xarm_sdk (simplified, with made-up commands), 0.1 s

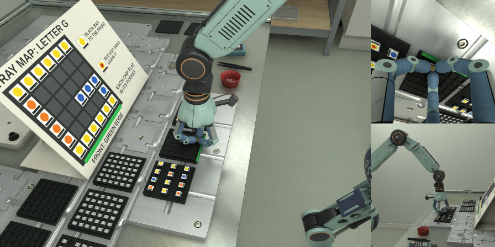R 499 -98 6, 0 -1 -100, 27 96 -1, 9, tips 0 -13 133, 11 6 133, -11 6 133. Base. Camera 508 445 606, 3 -71 -70, -100 1 -5
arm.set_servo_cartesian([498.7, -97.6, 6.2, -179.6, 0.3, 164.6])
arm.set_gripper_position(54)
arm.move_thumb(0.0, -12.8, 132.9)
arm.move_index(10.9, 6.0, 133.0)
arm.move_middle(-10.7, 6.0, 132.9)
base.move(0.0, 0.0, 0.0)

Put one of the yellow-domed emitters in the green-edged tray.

arm.set_servo_cartesian([498.8, -97.9, 6.5, -179.6, 0.3, 164.6])
arm.set_gripper_position(0)
arm.move_thumb(0.0, -9.6, 130.5)
arm.move_index(5.8, 3.0, 129.9)
arm.move_middle(-5.7, 3.7, 129.4)
